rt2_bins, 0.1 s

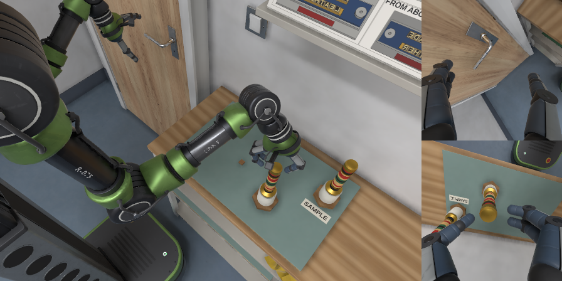R 474 -403 1067, 0 0 -100, -32 95 0, 54, tips 0 -38 137, 12 33 135, -12 33 136. L 530 258 1117, 64 10 -76, -61 -53 -59, 126, tips 0 75 145, 12 -74 147, -12 -74 147. Base. Camera 80 -552 1775, 39 39 -83, 68 -73 -2

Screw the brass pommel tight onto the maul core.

0 115 134 139 128 128 128 126 128 127 129 128 128 128 128 128 128 128 128 128 128 128 128 0 128 128 128 128 128 128 128 128 128 128 128 128
